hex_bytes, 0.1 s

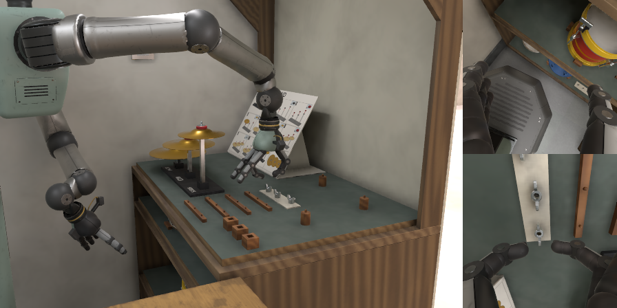R 107 387 1274, 0 100 -1, -92 -1 -39, 27, tips 0 -23 129, 23 102 129, 0 21 131, -23 103 129. L -395 604 1280, 37 83 42, 81 -6 -58, 126, tips 0 76 145, 23 -74 147, 0 -74 147, -23 -74 147. Base. Camera 1254, 0 24 97, 100 1 0

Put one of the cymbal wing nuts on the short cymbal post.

7F97FC875800800800C8D800800800800800800800800800800800800800800800800800800000800800800800800800800800800800800800800800800
